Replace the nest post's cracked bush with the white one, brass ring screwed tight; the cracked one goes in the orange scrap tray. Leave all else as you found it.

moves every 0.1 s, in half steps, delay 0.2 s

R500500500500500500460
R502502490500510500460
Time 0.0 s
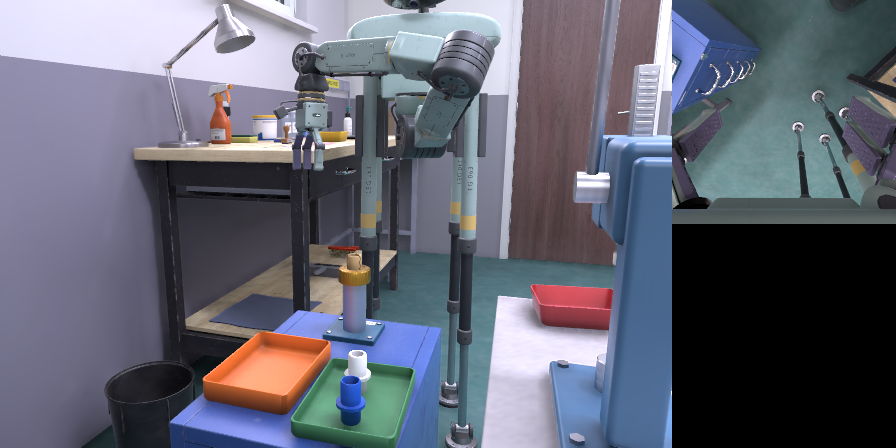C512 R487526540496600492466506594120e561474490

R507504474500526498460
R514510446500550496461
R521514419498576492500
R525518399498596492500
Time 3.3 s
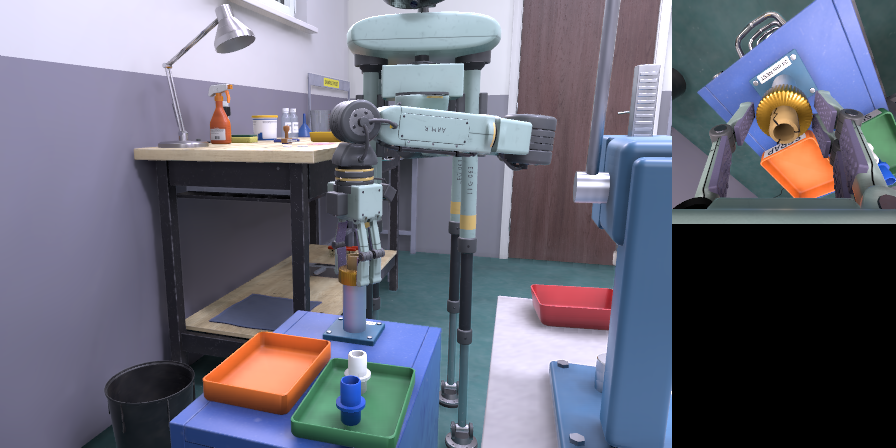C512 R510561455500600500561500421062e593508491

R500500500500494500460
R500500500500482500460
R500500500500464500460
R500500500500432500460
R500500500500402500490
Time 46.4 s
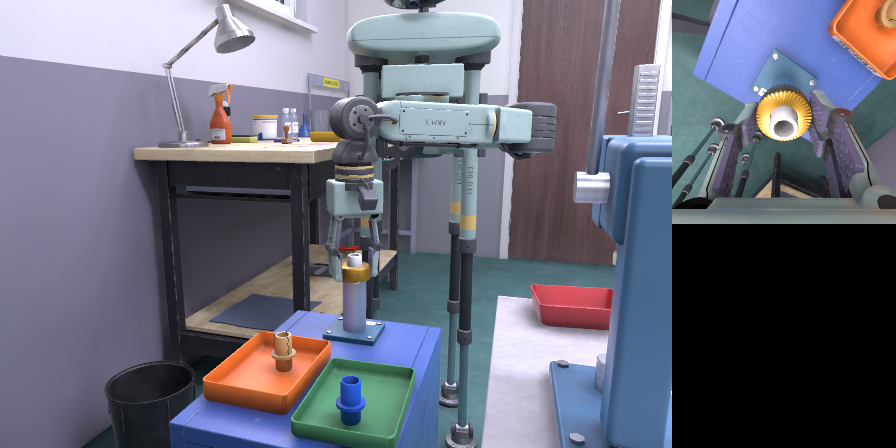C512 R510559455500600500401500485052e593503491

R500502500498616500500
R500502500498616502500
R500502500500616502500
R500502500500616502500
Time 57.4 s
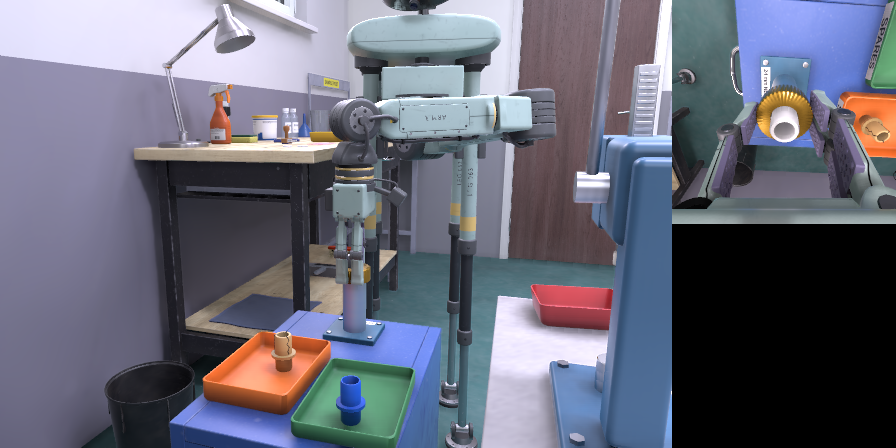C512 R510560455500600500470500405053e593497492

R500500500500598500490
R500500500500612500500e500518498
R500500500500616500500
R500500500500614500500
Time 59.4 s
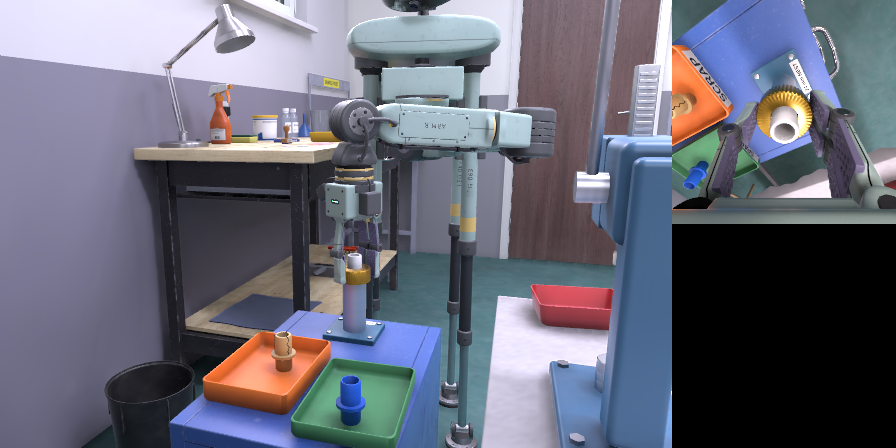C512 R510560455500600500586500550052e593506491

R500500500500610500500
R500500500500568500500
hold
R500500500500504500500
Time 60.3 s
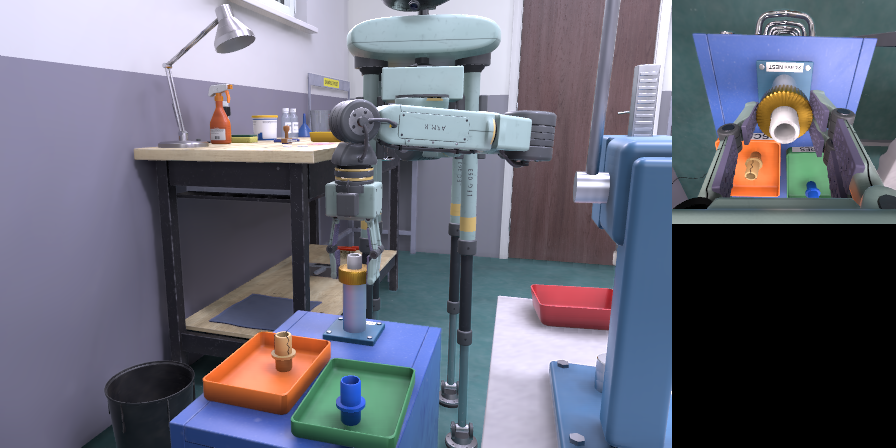C512 R510560455500600500595500469052e593507491

R500500500500410500500e500500500
R500500500500390500500
R500500500500384500500
R500500500500384500500
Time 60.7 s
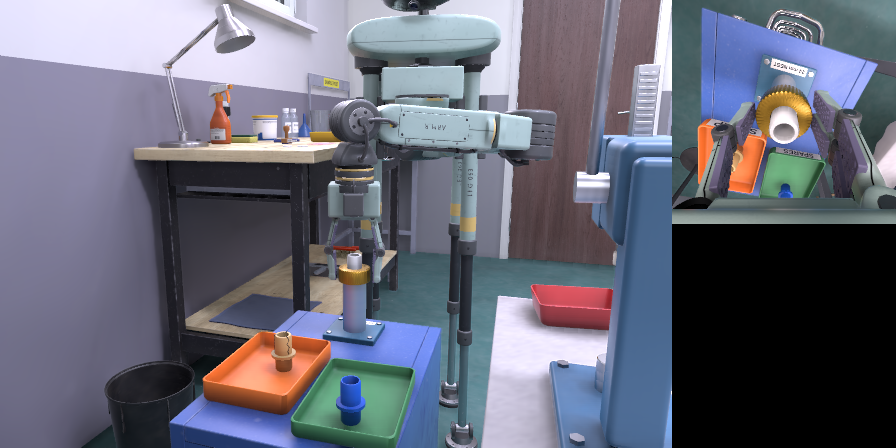C512 R510560455500600500599500514060e593506491

R500500500500384500500e500498500
R500500500500386500500
R500500500500384500500
R500500500500382500500
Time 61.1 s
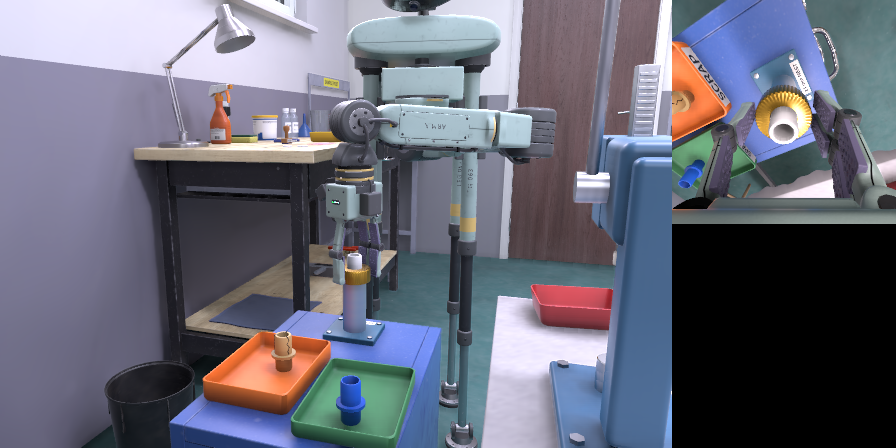C512 R510560455500600500565500576060e593505491

R500498500500384500500
R500498500500384500500e500498500
R500500500500386500500
R500502500500384500500
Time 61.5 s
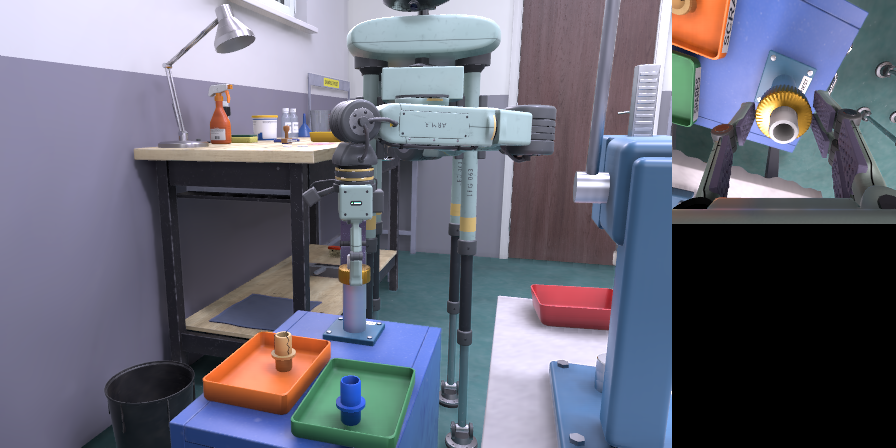C512 R510560455500600500477500597060e593504491

R500500500500382500500
R500500500500384500500
R500500500500384500500
R500500500500384500500
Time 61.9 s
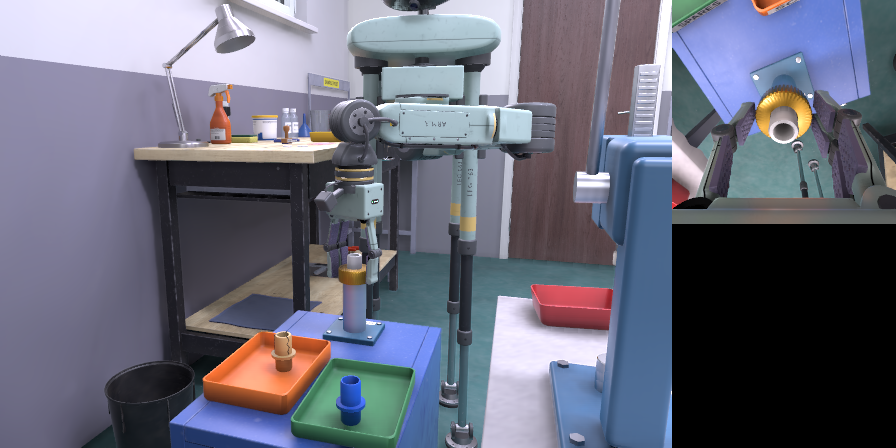C512 R510560455500600500412500548060e593502491

R500500500500386500500e500498500
R500500500500386500500
R500500500500384500500
R500500500500382500500
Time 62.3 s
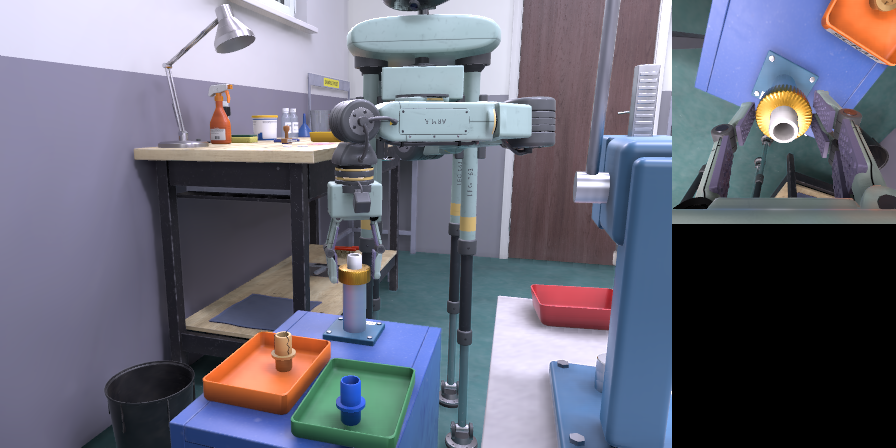C512 R510560455500600500403500477060e593501492

R500500500500382500500
R500500500500384500500
R500498500500390502500
R500500500500432502500
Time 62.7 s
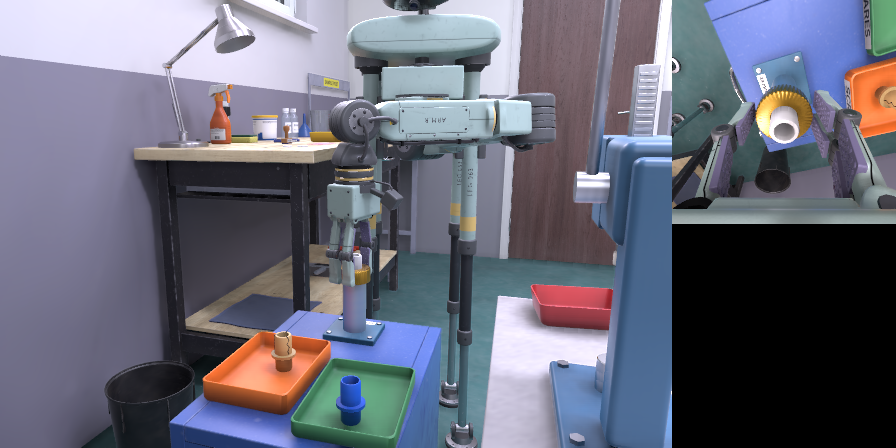C512 R510560455500600500451500413060e593499492

hold
hold
hold
R500498500500502500460
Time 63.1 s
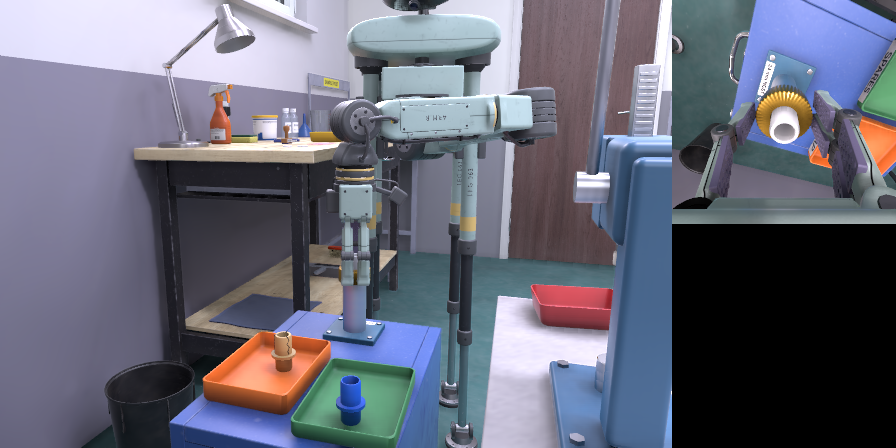C512 R510560455500600500501500400060e593497492

R500498500500506500460
R500500500500518500460
R500500500500536500460e498510498
R500502500500566500490
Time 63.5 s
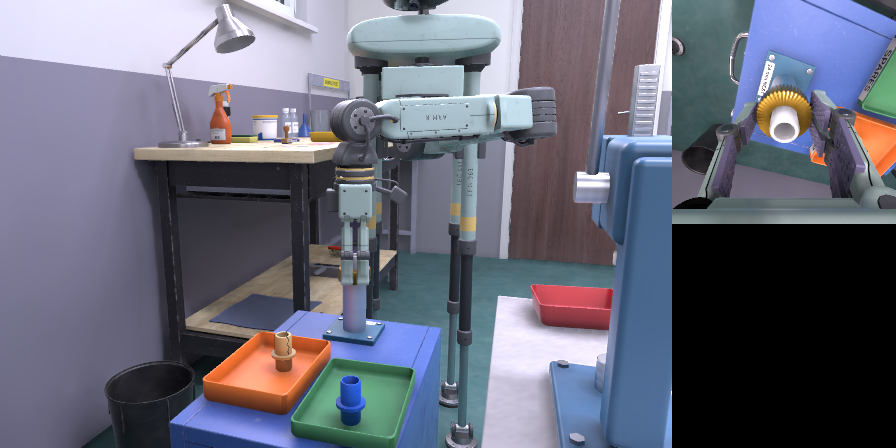C512 R510560455500600500495500400053e593497492

R500502500500592500490
R500502500500606500490
R500502500500610500500
R500502500500608500500
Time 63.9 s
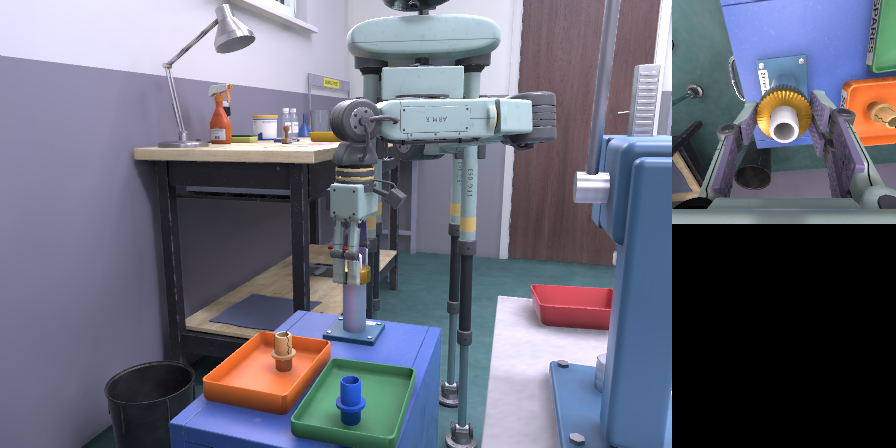C512 R510560455500600500448500415053e593499492

R500502500500610500500
R500502500500610500500e500518498
R500502500498610500500
R500502500498610500500
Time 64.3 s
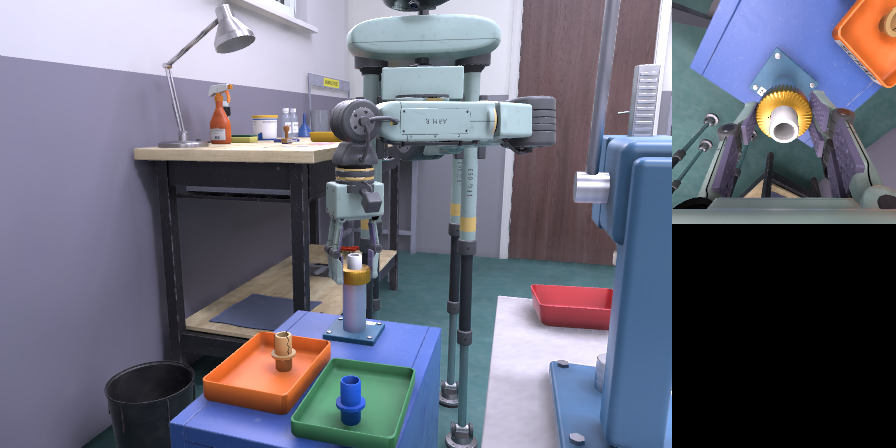C512 R510560455500600500403500477053e593500492

R500502500498608500500
R500502500500608500500
R500502500500608500500
R500502500500610500500
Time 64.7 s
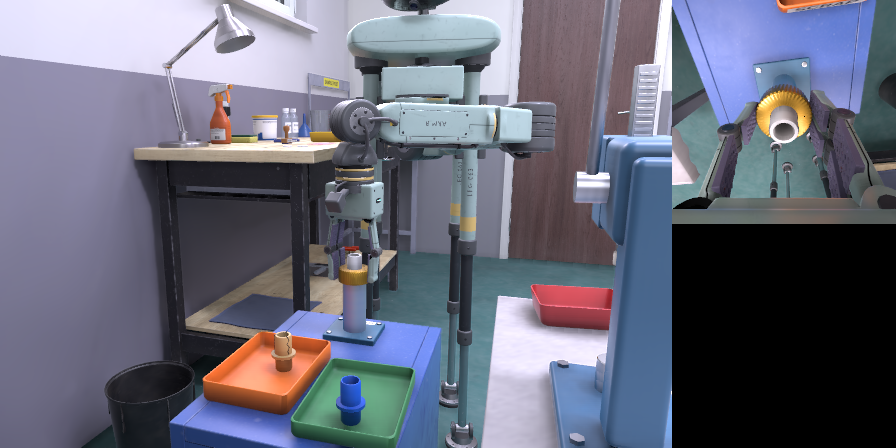C512 R510560455500600500415500553053e593503491

R500502500500608500500
R500502500500610500500
R500502500500610500500e502512500
R500502500500608502500
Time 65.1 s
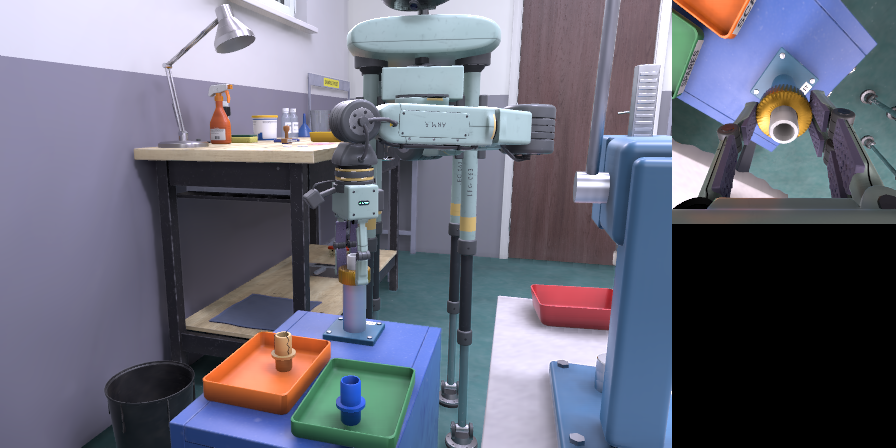C512 R510560455500600500478500597053e593504491

R500502500500610502500
R500502500500612502500
R500502500500612500500
R500502500500610500500
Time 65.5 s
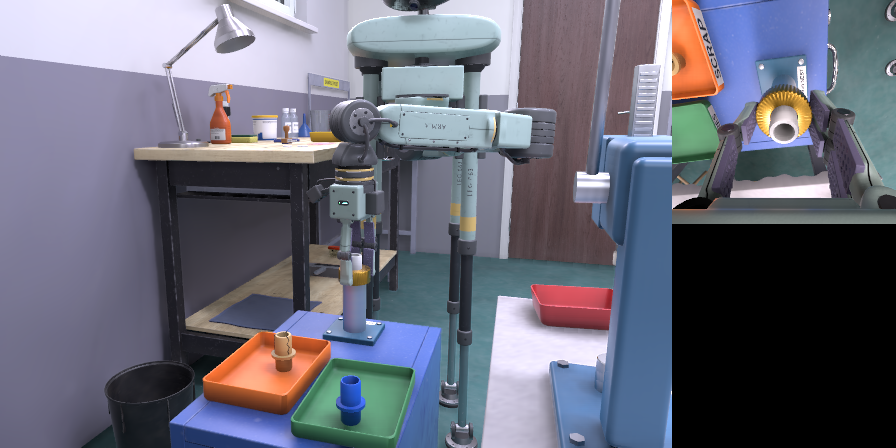C512 R510560455500600500553500585053e593505491

R500502500500608500500
R500502500500592500500
R500502500500576502500
R500502500500552502500e500508500
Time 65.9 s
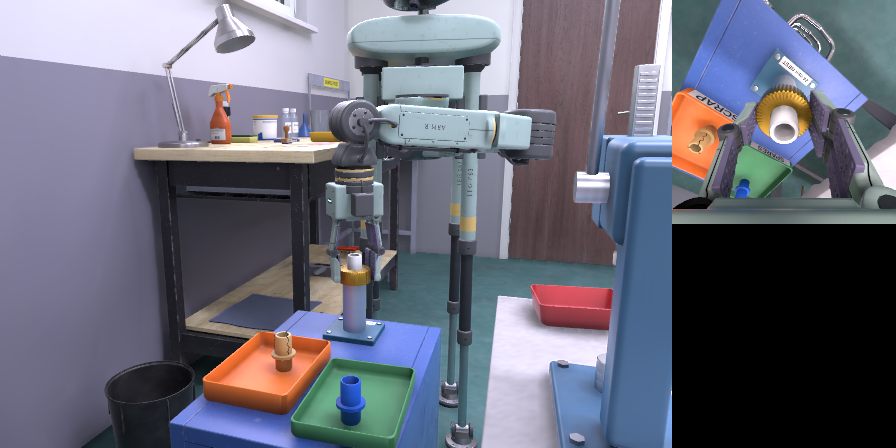C512 R510560455500600500597500523053e593506491

R500502500500536500500
R500500500500524500500
hold
hold
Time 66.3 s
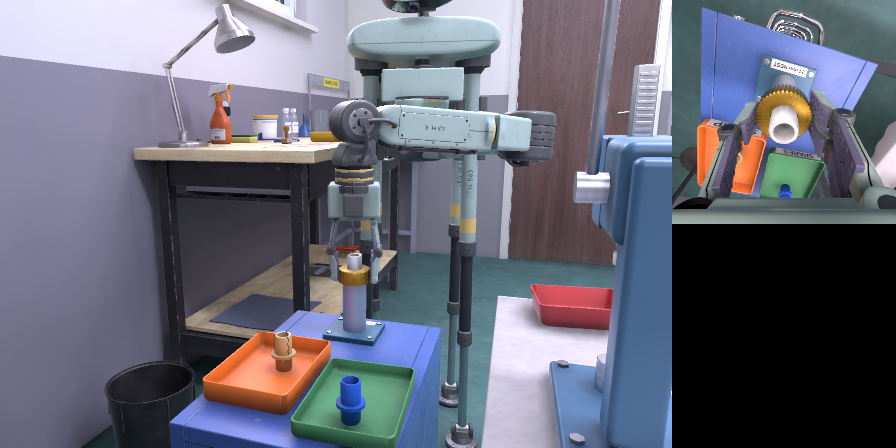C512 R510560455500600500600500491053e593507491

R500502502500512500500
R500502502500518500500
R500502502500520500500
R500502502500520500500
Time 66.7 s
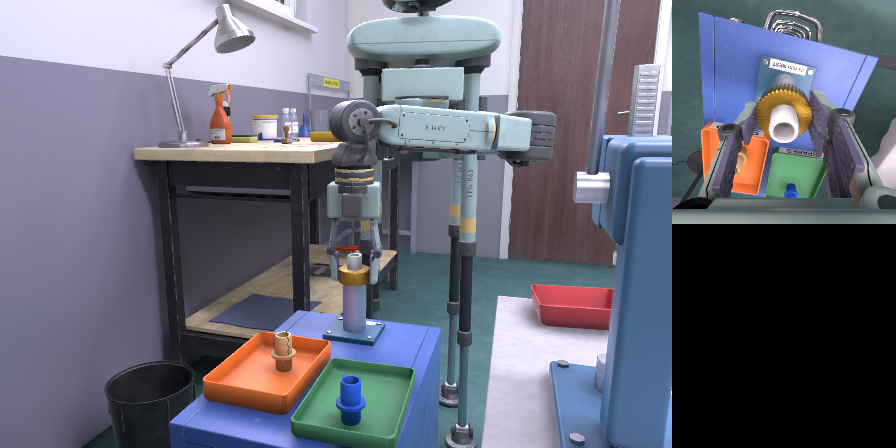C512 R510560455500600500599500486052e593507491

hold
hold
R500502500500516500500
R500502500500522500500
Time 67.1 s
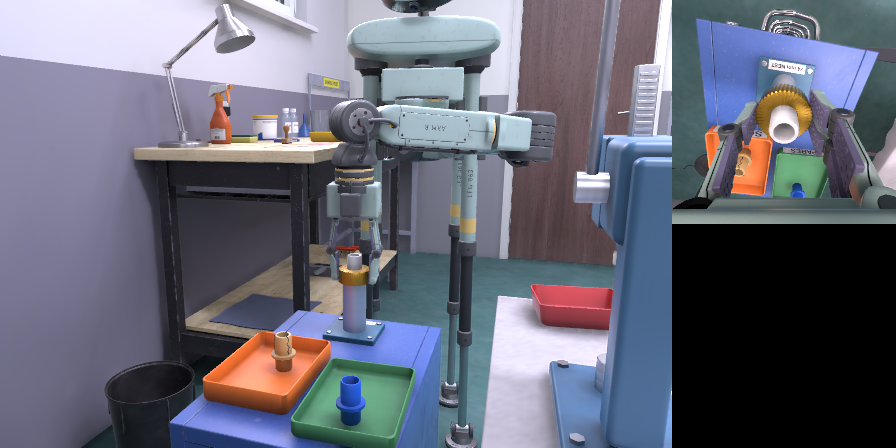C512 R510560455500600500598500482052e593507491

R500502500500522500500
R500502502500522500500
hold
hold
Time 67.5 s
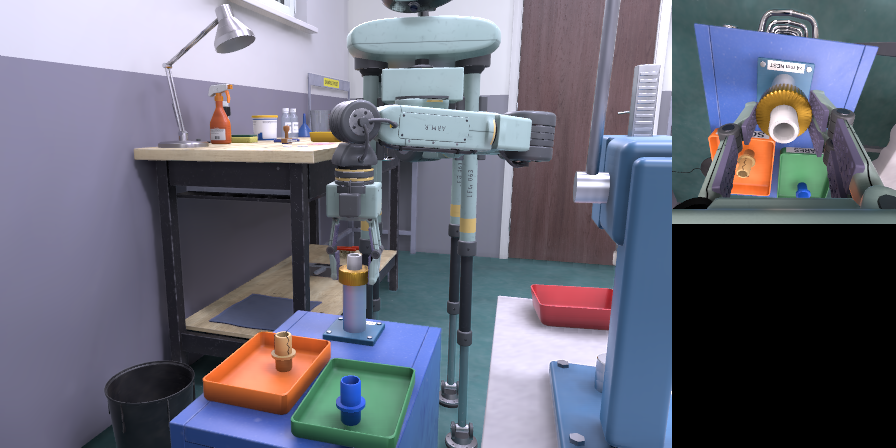C512 R510560455500600500597500476052e593507491

R500502502500508500533
R500500502500502500500
R500498500500500500500
R500492500
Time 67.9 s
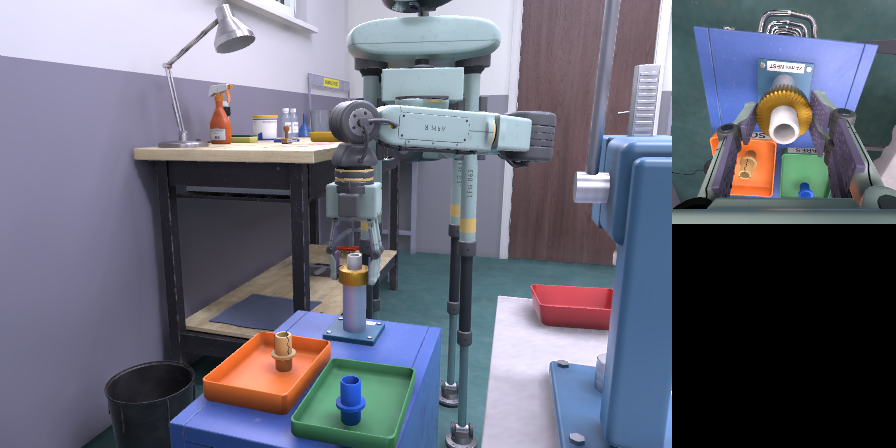C512 R510561455500600500597500475056e593507491

R500480500
R500462500
R502432504498500502500
R506408514494500504500
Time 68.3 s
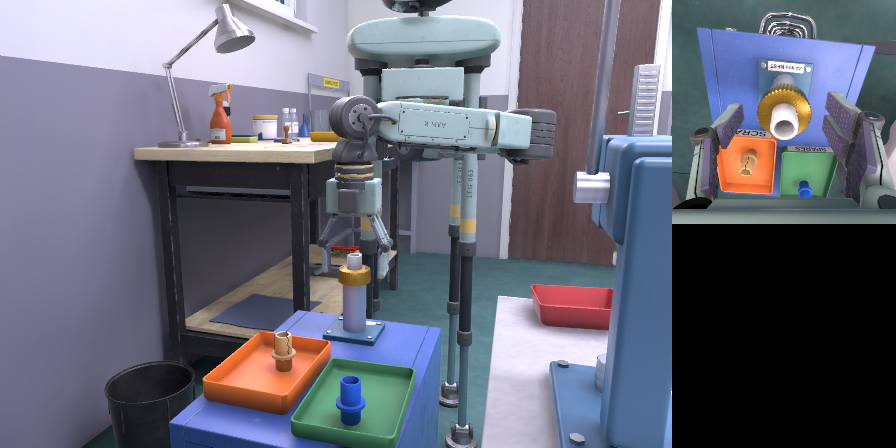C512 R510557455500600500597500475085e593505491

R515404535482500507500e539460523
R522418551476500509500
R520440549478500509500
R513464534486498506500
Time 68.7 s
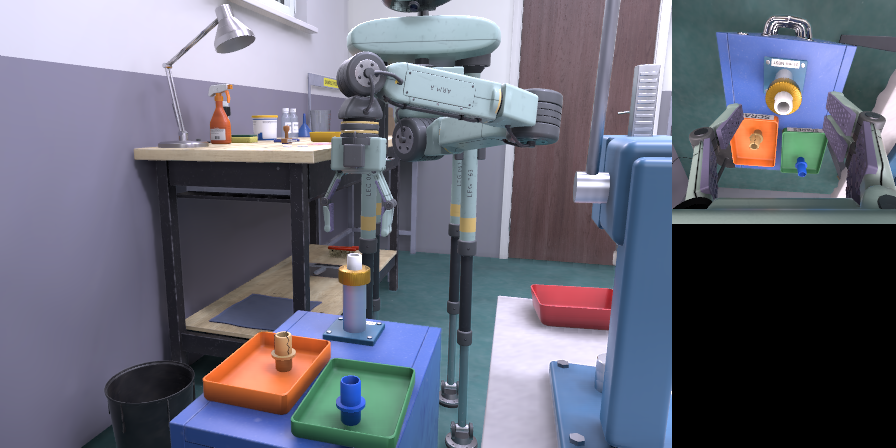C512 R513538462495599489597502475085e600496496

R505484516492498502500
R502496506498500500500
hold
hold
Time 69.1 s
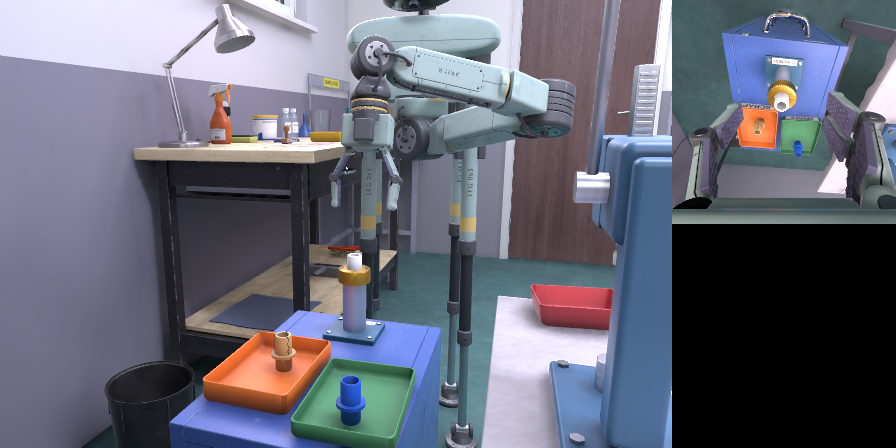C512 R514533466493598481597502476085e604494499

R500500500
hold
hold
hold
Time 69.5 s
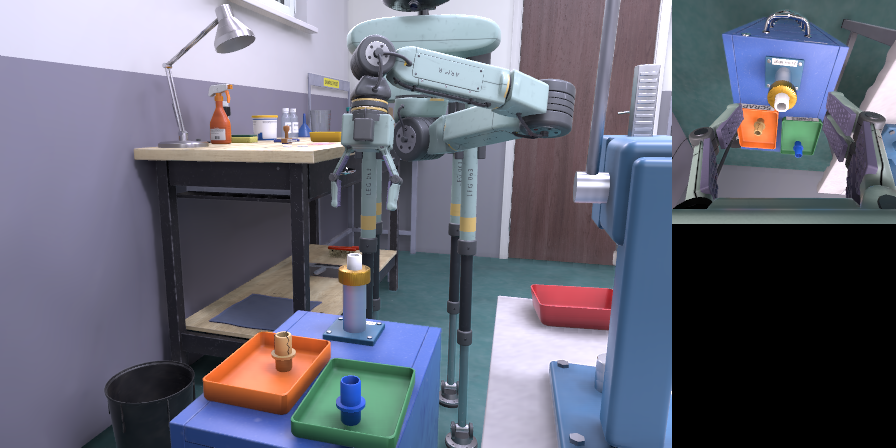C512 R514533467493598482597502475085e604494499

hold
hold
hold
hold
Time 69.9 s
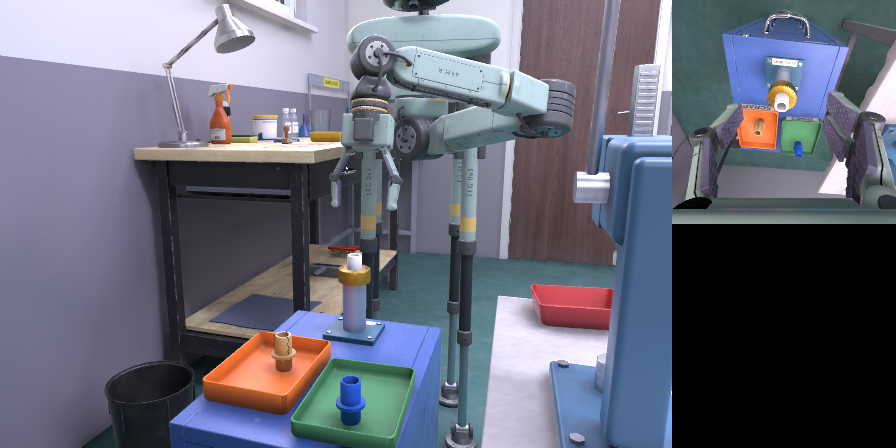C512 R514533466493598482597502475085e604494499

done
